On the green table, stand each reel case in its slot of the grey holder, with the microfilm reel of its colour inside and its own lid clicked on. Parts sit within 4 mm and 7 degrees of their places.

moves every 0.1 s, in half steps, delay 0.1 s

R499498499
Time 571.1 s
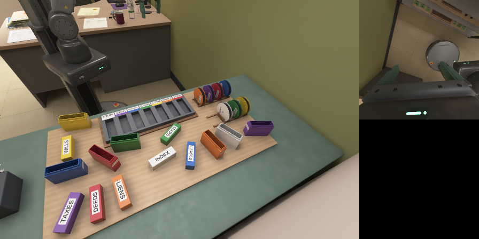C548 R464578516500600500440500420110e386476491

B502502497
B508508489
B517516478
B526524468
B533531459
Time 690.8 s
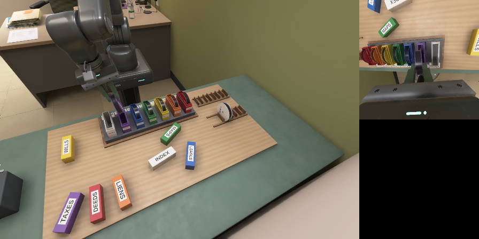C548 R446601363517598508412519457018e437479426

R498514499
hold
hold
hold
R501502503
R502510505
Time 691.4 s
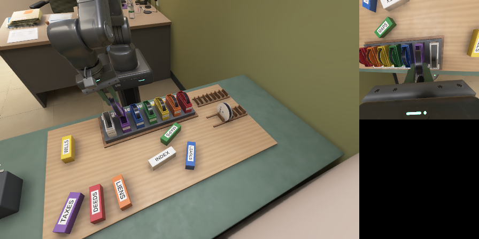C548 R445604362517598508412519457018e438480423

R501512503502500501500
R497506501
R499510502498500506500
R510524508490500518500
R518544510487500525500
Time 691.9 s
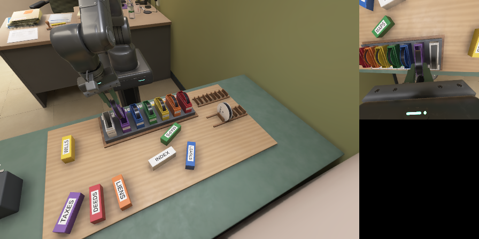C548 R445607362515599508411517457018e439481421

R516564510490500522500
R509566505494498513500
R503544503
R499520502
hold
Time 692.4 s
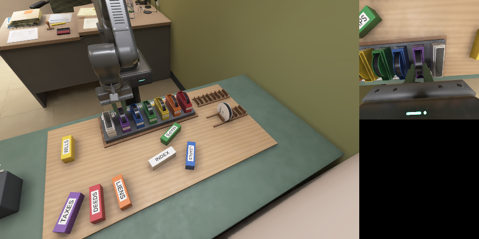C548 R449622364500600501410500456018e447485414

hold
R499500502500502500512
hold
hold
R499500502
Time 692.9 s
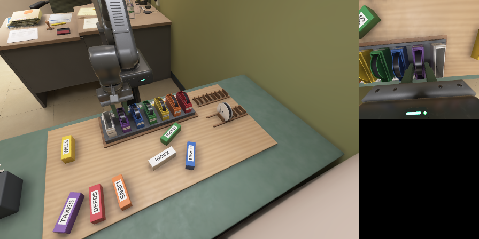C548 R449622364500600500410500457030e447486413

hold
hold
R499486502
R501462503
R518448504500500500507
R547456510
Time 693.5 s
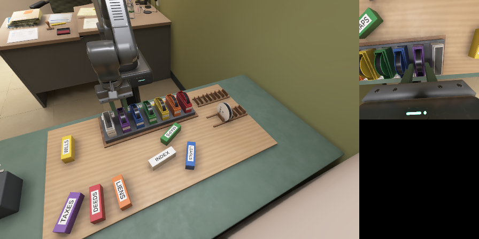C548 R449617364500600500410500457030e446484416

R577472516
R598484517
R608492518
R609496521
R609498521
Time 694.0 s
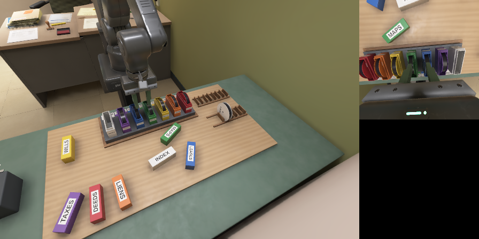C548 R473611368499600500410500457037e453482424

R609500521
R607500520
R608500518
R608500518
R607500520
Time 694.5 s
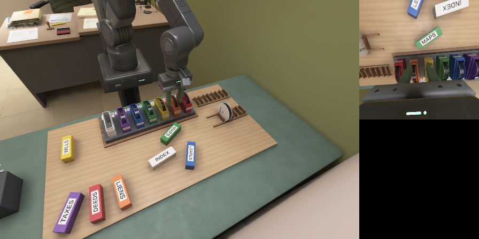C548 R504612373499600501410499457037e467486426

R607498520498500499500
R607498520
R607500520
R608500518
R604502519
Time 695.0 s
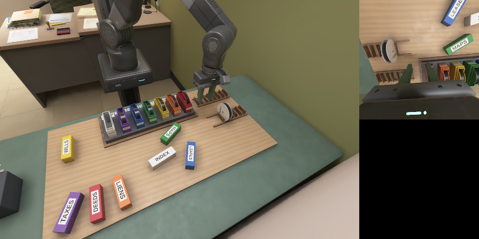C548 R534612378499600500410499457037e483493428

R597508519
R583512516
R560518510
R536520506
R514518503
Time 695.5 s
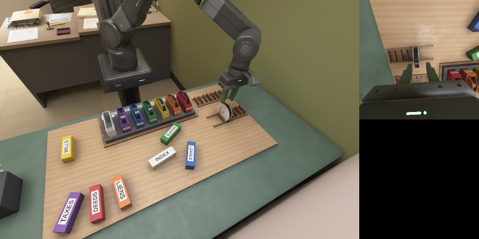C548 R557616382499600500410499457037e497503429

R501512503
hold
hold
hold
R498504499501500498500
R496518499
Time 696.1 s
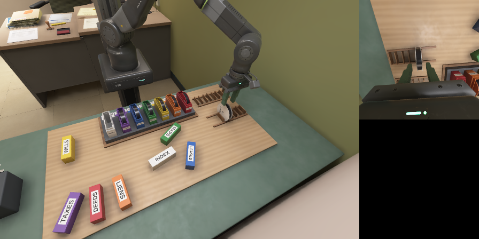C548 R558618382499600500410499456037e499505429

R496528501501500498500
R497528501
R497520501500500500479
hold
R497502501
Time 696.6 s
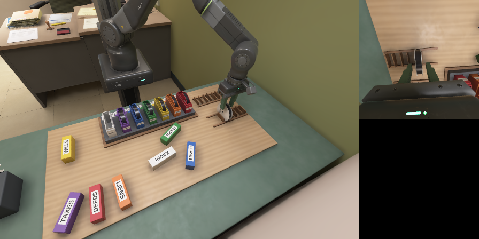C548 R558624382500600500410500457037e501508427

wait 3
R497500501500500500497
hold
hold
R497486501
R497460501
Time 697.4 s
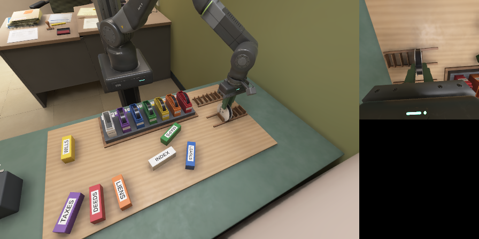C548 R558624382500600500410500457018e501508427

R494430500
R485408499501500498500
R470402494501500496500
R446412490501500496500
R423434484501500496500
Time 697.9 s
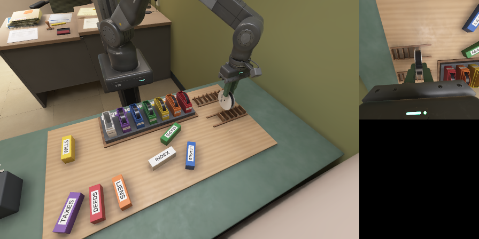C548 R553604381502600501410502456018e492498431

R409456482501500496500
R401472481501500496500
R396486481501500496500
R395494481503500497500
R395498479
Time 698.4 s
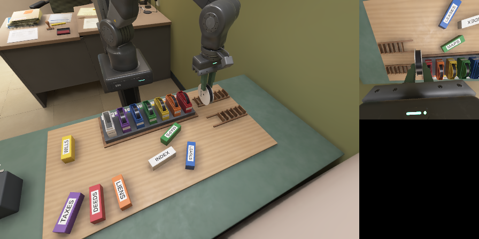C548 R527595376506600502410506457018e473486432

R395498479501500498500
R396498481501500496500
R395498481501500496500
R395498481501500496500
R396498481
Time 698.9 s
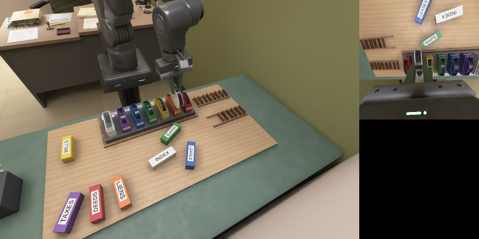C548 R499595370509599504410510457018e458481432

R396498481501500498500
R397498480501500496500
R397498480503500497500
R397498480503500499500
R396500481501500498500
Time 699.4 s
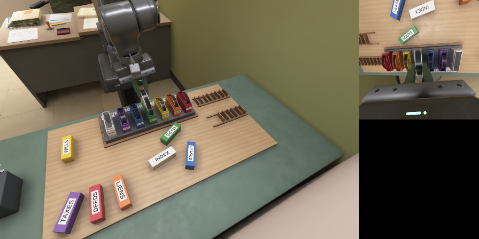C548 R470595364513599506411514457018e446478431

R396500481501500496500
R397502480
R402508479501500498500
R410514484503500497500
R426520487
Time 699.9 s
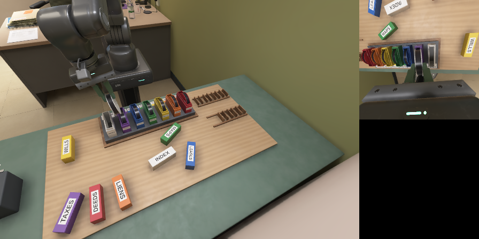C548 R442597358516598507411518457018e437479426

R450526491501500498500
R472526495
R490520499
R499512502
hold
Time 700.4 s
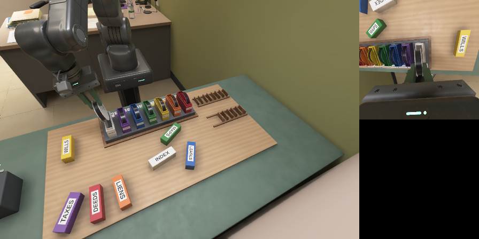C548 R433604356518598508412520457018e433482418

hold
hold
R501502503
R501510503
R499512502500502500500
R498508499
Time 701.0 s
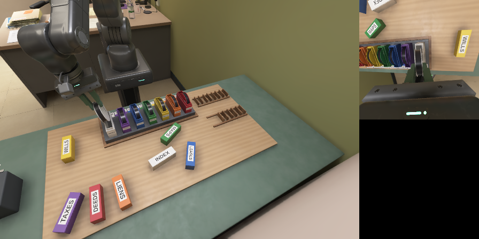C548 R433605356518598508412519457018e433482417

R501510503497500508500
R510522508491500520500
R518542510487500525500
R516564508489500520500
R509566505494500513500
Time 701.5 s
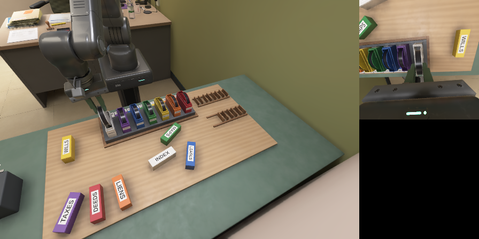C548 R434612357506600503410506457018e437483416

R503544503
R501520504
hold
R499500502
hold
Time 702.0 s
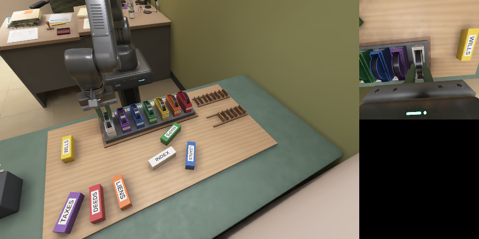C548 R436622358500600500410500457018e441487409

hold
R499500502500500500512
hold
hold
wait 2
R499500502
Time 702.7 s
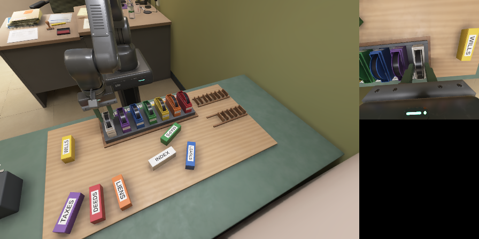C548 R436622358500600500410500457030e441487409

hold
hold
R499496502
R500476500
R501456498500500500520
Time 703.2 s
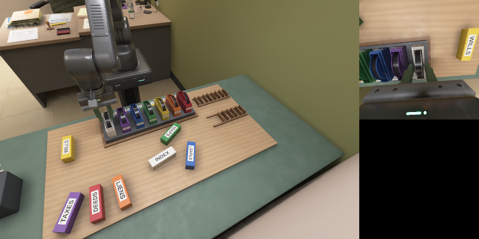C548 R436622358500600500410500457030e441487409

R503454480
R507466456500502500500
R509484429
R512500411500502500500
R512510403500502500500
